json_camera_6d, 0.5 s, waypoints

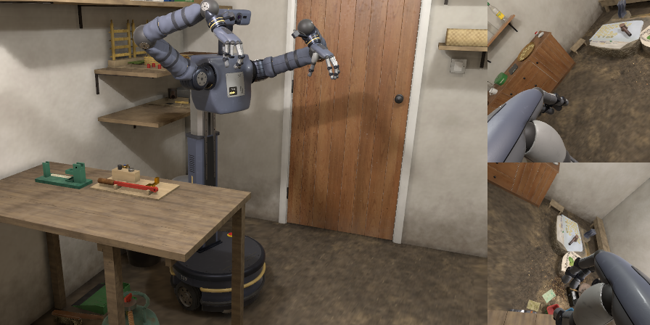R -42 -362 1747, -2 95 30, 75 21 -63, 37, tips 15 21 124, 24 72 126, 6 72 125, -10 40 66, -21 39 59. L 334 -375 2036, -2 95 30, -75 -21 63, 96, tips 15 12 123, 21 -106 124, 4 -106 125, -13 -107 122, -28 -104 102. Base. Camera 1522, 2 -95 -30
{"right": {"position": [-0.042, -0.362, 1.747], "rotation": [0.667, -0.213, 0.714, 0.745, 0.211, -0.633], "gripper": 0.037, "thumb": [0.015, 0.021, 0.124], "index": [0.024, 0.072, 0.126], "middle": [0.006, 0.072, 0.125], "ring": [-0.010, 0.040, 0.066], "little": [-0.021, 0.039, 0.059]}, "left": {"position": [0.334, -0.375, 2.036], "rotation": [-0.667, 0.212, -0.715, -0.745, -0.212, 0.632], "gripper": 0.096, "thumb": [0.015, 0.012, 0.123], "index": [0.021, -0.106, 0.124], "middle": [0.004, -0.106, 0.125], "ring": [-0.013, -0.107, 0.122], "little": [-0.028, -0.104, 0.102]}, "base": [0.000, 0.000, 0.000]}

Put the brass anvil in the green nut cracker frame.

{"right": {"position": [-0.043, -0.363, 1.747], "rotation": [0.667, -0.212, 0.715, 0.745, 0.210, -0.633], "gripper": 0.036, "thumb": [0.015, 0.021, 0.124], "index": [0.024, 0.073, 0.126], "middle": [0.006, 0.072, 0.125], "ring": [-0.010, 0.040, 0.065], "little": [-0.021, 0.039, 0.059]}, "left": {"position": [0.334, -0.376, 2.037], "rotation": [-0.667, 0.211, -0.715, -0.745, -0.210, 0.633], "gripper": 0.096, "thumb": [0.015, 0.012, 0.123], "index": [0.021, -0.106, 0.124], "middle": [0.004, -0.106, 0.125], "ring": [-0.013, -0.107, 0.122], "little": [-0.028, -0.104, 0.102]}, "base": [0.001, 0.000, -0.290]}
